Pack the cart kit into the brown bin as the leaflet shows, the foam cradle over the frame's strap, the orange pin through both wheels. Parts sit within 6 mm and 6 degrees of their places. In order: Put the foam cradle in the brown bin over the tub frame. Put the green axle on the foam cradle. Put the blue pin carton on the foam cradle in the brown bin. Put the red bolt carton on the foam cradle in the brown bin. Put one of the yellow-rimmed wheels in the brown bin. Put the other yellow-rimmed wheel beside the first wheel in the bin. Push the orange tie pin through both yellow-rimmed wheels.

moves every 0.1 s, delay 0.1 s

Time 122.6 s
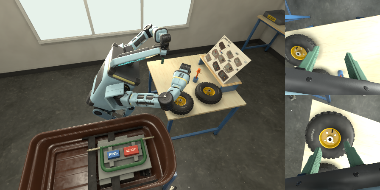C550 R577749473499600499430500571052e540706406 L545726534500600500514500599060e514691601

B501501516
B500501508
hold
hold
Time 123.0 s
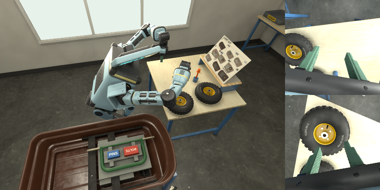C550 R578749478499600500428500569052e543706409 L543726537500600500511500599060e510691604

hold
hold
hold
hold
R503509499
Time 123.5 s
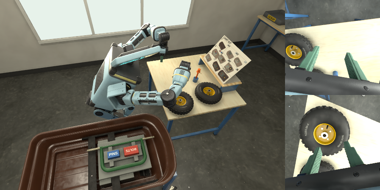C550 R578749478499600500428500569052e543706409 L543726537500600500511500599060e510691604

R506520497
R510532496500501500500
R513539495
R514544494500502500500e503521498
